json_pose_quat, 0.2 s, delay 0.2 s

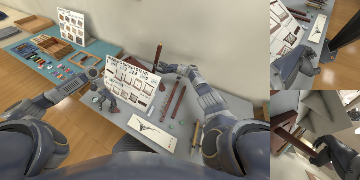R 650 -181 187, 75 66 2, -66 75 -4, 43, tips 15 18 124, 24 76 126, 6 76 125, -10 40 65, -22 40 59. L 304 179 138, -57 31 -76, -6 91 41, 43, tips 15 -18 124, 21 -76 125, 4 -76 125, -13 -77 122, -28 -79 109. Base. Head 0 57. Camera 104 0 674, 54 0 -84, 0 -100 0
{"right": {"position": [0.650, -0.181, 0.187], "rotation": [0.672, -0.263, 0.651, 0.238], "gripper": 0.043, "thumb": [0.015, 0.018, 0.124], "index": [0.024, 0.076, 0.126], "middle": [0.006, 0.076, 0.125], "ring": [-0.010, 0.040, 0.065], "little": [-0.022, 0.040, 0.059]}, "left": {"position": [0.304, 0.179, 0.138], "rotation": [0.287, 0.089, -0.934, -0.193], "gripper": 0.043, "thumb": [0.015, -0.018, 0.124], "index": [0.021, -0.076, 0.125], "middle": [0.004, -0.076, 0.125], "ring": [-0.013, -0.077, 0.122], "little": [-0.028, -0.079, 0.109]}, "base": [0.000, 0.000, 0.000], "head": [-0.001, 1.001]}

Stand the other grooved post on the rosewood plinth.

{"right": {"position": [0.614, -0.207, 0.196], "rotation": [0.676, -0.301, 0.631, 0.233], "gripper": 0.035, "thumb": [0.015, 0.025, 0.124], "index": [0.024, 0.071, 0.125], "middle": [0.006, 0.073, 0.125], "ring": [-0.010, 0.040, 0.066], "little": [-0.021, 0.039, 0.060]}, "left": {"position": [0.304, 0.179, 0.139], "little": [-0.028, -0.078, 0.109]}, "head": [0.000, 0.998]}
